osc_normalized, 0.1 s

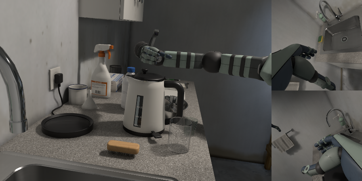R 342 -521 275, -21 97 -10, 97 22 8, 60, tips 13 3 105, 18 75 106, 3 76 106, -10 76 102. L 397 -79 432, 0 0 -100, -100 0 0, 81, tips 13 10 103, 18 -89 104, 3 -89 105, -11 -90 102. Camera 909 120 378, -57 -78 -26, -82 57 7

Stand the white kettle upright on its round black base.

[-0.127, -0.053, -0.020, -0.013, 0.010, -0.102, -0.48, 0.000, 0.000, 0.000, 0.000, 0.000, 0.000, 0.000, 0.000, 0.000, 0.000, 0.000, 0.000, 0.006, 0.000, -0.001, 0.000, 0.000, -0.001, -1.00, 0.000, 0.000, 0.000, 0.000, 0.000, 0.000, 0.000, 0.000, 0.000, 0.000, 0.000, 0.000]
